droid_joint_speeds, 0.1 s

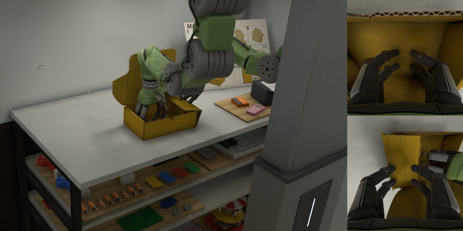R joints 0 -8 39 69 63 -117 -42, 496 -99 94, 7 40 -92, 8 91 40, 32, tips 18 -28 148, 18 20 146, -18 21 147, -18 -29 149. L joints -18 2 36 47 36 -102 -47, 501 38 18, 1 -9 -100, 11 99 -9, 22, tips 19 18 145, 18 -20 146, -18 -21 147, -18 19 146. Torso joints 813. Base. Camera -707 965 826, 68 -58 -45, -62 -78 8

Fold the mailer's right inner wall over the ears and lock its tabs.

[-0.01, 0.00, 0.00, 0.00, 0.00, 0.00, 0.01, 0.67, 0.005, 0.078, -0.012, 0.000, -0.014, -0.005, 0.000, -0.025, -0.001, 0.000, 0.082, -0.014, 0.01, -0.01, 0.00, 0.01, 0.00, 0.00, -0.01, 0.80, 0.000, 0.000, 0.000, 0.000, 0.000, 0.000, 0.000, 0.000, 0.000, 0.000, 0.000, 0.000, 0.000, 0.000, 0.000, 0.00]
